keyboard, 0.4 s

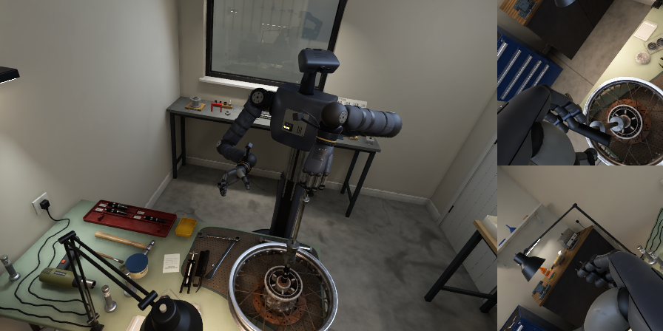R 22 677 875, 25 9 -96, -97 2 -25, 78, tips 15 0 124, 21 93 126, 4 93 125, -12 94 122, -28 95 107. L 249 499 721, 16 94 30, 43 -34 84, 35, tips 16 -21 124, 21 -71 125, 4 -71 125, -12 -72 122, -28 -74 109. Base. Camera 1157, 6 54 84, 99 -11 0

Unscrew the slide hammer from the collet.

L> d1 f2 w1 e45
